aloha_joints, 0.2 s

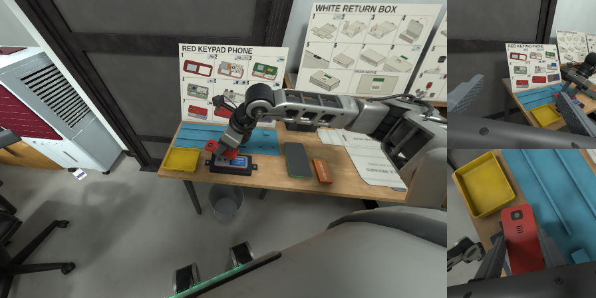R joints 61 53 -72 121 -114 69 17, 422 -124 874, 29 34 -90, 76 -65 0, 48. L joints 7 37 30 117 -74 73 -47, 428 281 1085, 59 -80 -7, -80 -58 -13, 110. Torso joints 378. Base. Camera 113 -25 1246, 61 -21 -77, -33 -95 0
[0.125, 0.648, 0.517, 2.035, -1.289, 1.271, -0.818, 1.00, 1.072, 0.918, -1.248, 2.117, -1.993, 1.210, 0.296, 0.43, 0.378, 0.000, 0.000, 0.000]

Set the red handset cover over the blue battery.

[0.124, 0.648, 0.517, 2.035, -1.289, 1.270, -0.819, 1.00, 1.056, 1.003, -1.261, 2.155, -1.907, 1.152, 0.094, 0.40, 0.378, 0.000, 0.000, 0.000]
